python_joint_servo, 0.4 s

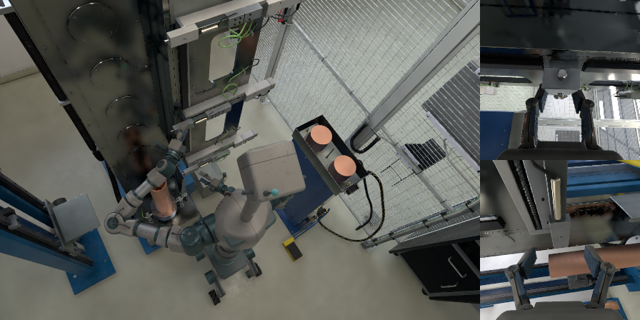R joints -1 19 -46 80 -126 -24 -123, 438 -31 853, 88 46 -10, -11 -1 -99, 83. L joints 72 48 -59 129 -146 36 -38, 496 36 1412, 66 -75 0, 0 0 100, 44. Torso joints 534. Base. Camera -215 357 2748, 30 -32 -90, -52 -85 13
right.servo_j([-0.016, 0.329, -0.809, 1.396, -2.205, -0.416, -2.154])
right.gripper.move(0.083)
left.servo_j([1.260, 0.835, -1.030, 2.260, -2.547, 0.628, -0.668])
left.gripper.move(0.044)
torso.move(0.534)
base.move(0.000, 0.000, 0.000)

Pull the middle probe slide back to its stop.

right.servo_j([-0.017, 0.337, -0.811, 1.401, -2.204, -0.419, -2.146])
left.servo_j([1.270, 0.681, -1.053, 2.225, -2.626, 0.712, -0.639])
left.gripper.move(0.029)
torso.move(0.533)
base.move(0.000, -0.001, 0.000)
